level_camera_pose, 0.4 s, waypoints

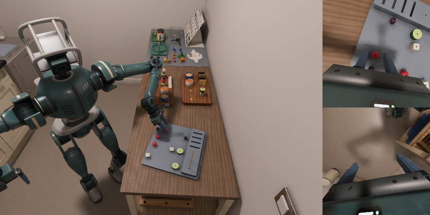R -580 778 332, 0 100 0, 72 0 70, 110. L 30 947 810, 50 86 -8, -17 1 -99, 43. Base. Camera 1011, 0 70 72, 100 0 0
R355694333500600500572500570110 L508737453550586492483501401043 B500500500

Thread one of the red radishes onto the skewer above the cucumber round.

L508742452549587492483500401040
